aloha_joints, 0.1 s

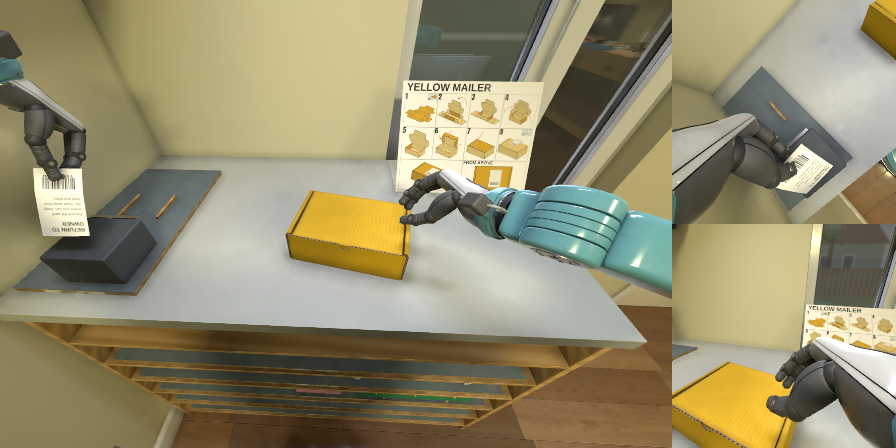R joints 89 43 -80 120 38 -49 100, 536 -15 1028, 13 67 -73, 98 4 22, 23, tips 15 28 124, 21 66 125, 4 66 125. L joints 114 73 -77 68 83 -115 5, 411 557 1089, -57 -11 -81, -79 -16 58, 0, tips 15 -41 123, 20 -52 124, 3 -51 125. Torso joints 255. Base. Head 14 43. Camera 170 21 1315, 71 18 -68, 25 -97 0
[1.989, 1.277, -1.337, 1.185, 1.450, -2.011, 0.087, 0.00, 0.015, -0.041, 0.123, 0.020, -0.052, 0.124, 0.003, -0.051, 0.125, 1.550, 0.747, -1.401, 2.101, 0.661, -0.855, 1.751, 0.24, 0.015, 0.028, 0.124, 0.021, 0.066, 0.125, 0.004, 0.066, 0.125, 0.255, 0.000, 0.000, 0.000, 0.251, 0.748]

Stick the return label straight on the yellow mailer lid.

[1.989, 1.274, -1.337, 1.180, 1.449, -2.012, 0.086, 0.00, 0.016, -0.051, 0.120, 0.020, -0.046, 0.122, 0.004, -0.047, 0.123, 1.551, 0.747, -1.400, 2.101, 0.662, -0.856, 1.750, 0.24, 0.015, 0.028, 0.124, 0.021, 0.066, 0.125, 0.004, 0.066, 0.126, 0.255, 0.000, 0.000, 0.000, 0.252, 0.748]
